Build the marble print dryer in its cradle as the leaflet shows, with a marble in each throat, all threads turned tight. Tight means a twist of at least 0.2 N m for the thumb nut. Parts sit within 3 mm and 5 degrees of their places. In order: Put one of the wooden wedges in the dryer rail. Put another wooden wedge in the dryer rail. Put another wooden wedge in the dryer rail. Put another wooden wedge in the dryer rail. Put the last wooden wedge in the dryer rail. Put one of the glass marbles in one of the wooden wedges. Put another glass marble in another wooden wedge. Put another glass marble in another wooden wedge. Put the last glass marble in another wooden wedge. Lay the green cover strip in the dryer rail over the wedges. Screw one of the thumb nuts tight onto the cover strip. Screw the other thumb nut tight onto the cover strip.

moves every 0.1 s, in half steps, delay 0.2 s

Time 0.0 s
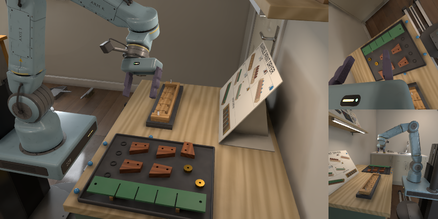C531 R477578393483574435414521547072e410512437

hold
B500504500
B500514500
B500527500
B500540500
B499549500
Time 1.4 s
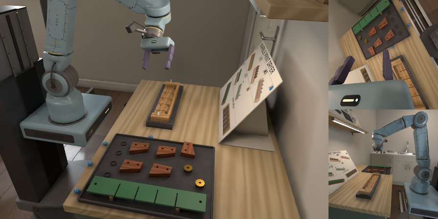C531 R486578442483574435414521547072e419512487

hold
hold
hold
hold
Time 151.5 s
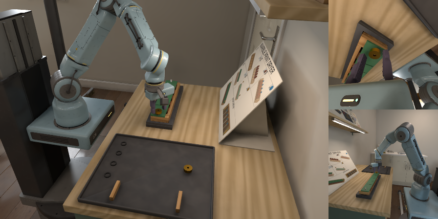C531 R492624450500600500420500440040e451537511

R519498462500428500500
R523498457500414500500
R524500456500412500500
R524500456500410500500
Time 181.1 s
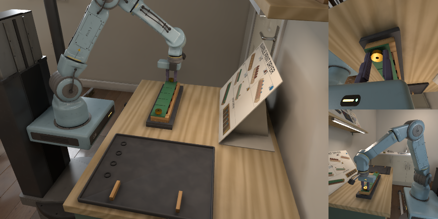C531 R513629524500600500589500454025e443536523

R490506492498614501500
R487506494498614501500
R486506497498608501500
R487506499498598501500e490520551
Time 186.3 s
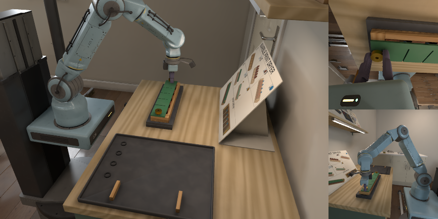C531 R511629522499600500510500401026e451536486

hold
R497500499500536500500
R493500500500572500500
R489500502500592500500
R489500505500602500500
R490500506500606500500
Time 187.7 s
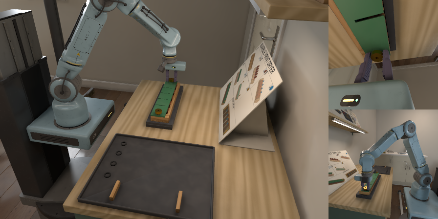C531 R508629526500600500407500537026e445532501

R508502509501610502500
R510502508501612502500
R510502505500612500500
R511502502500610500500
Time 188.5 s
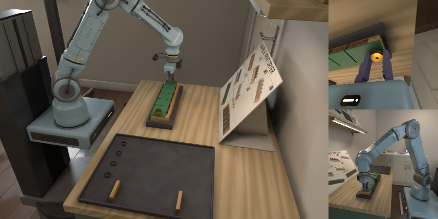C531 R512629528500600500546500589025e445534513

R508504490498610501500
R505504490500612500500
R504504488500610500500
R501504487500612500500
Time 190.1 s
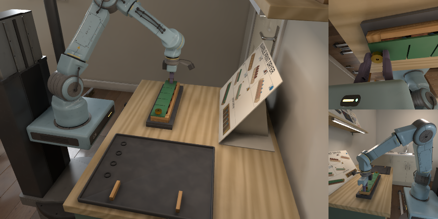C531 R510629522500600500479500402026e439542540

hold
hold
R499502498500500500514
R497502495
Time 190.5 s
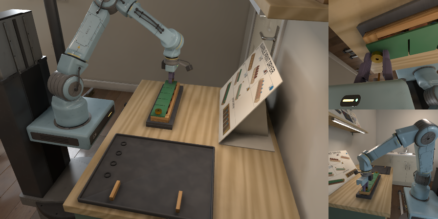C531 R510629522500600500470500405026e439542542

R497502492
R498500494
R500500496
hold
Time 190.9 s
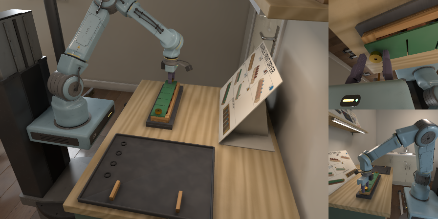C531 R509629521500600500470500405040e439542542

hold
hold
R500490500
R500478500500500500532
R499460498498492497500
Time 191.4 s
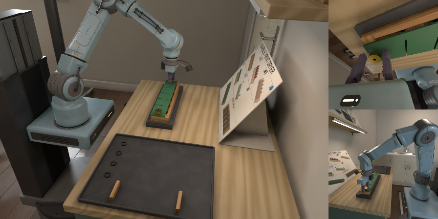C531 R509629521500600500470500405040e438542541

R497444499497482492500
R492434498498464482500
R491434496497446473500
R489428498500436467500
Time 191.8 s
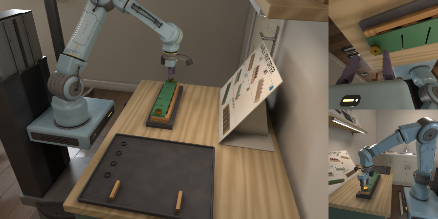C531 R509619520505600499479500402069e431535536

R487426499504434465500
R486426500507436467500
R487432501510438470500
R491448501510454479500
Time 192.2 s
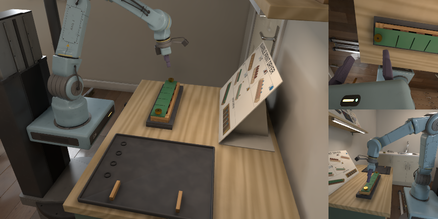C531 R506604520528596508527500404072e414523515

R494468502509472487500
R497486502504486495500
hold
R501500502500500500500
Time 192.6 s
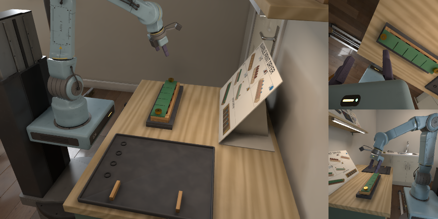C531 R504594520537590524555500416072e409520501

hold
R500500500
hold
hold
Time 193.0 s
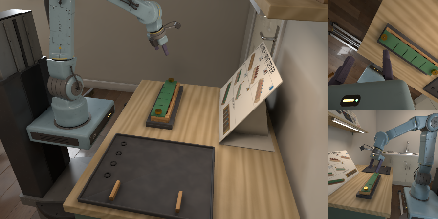C531 R504594520536590524555500417072e409520501

hold
hold
hold
hold
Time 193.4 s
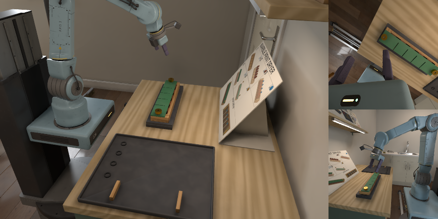C531 R504594520536590524555500417072e409520501

hold
hold
hold
hold
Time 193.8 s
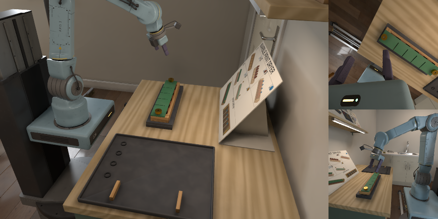C531 R504594520536590524555500417072e409520501

done
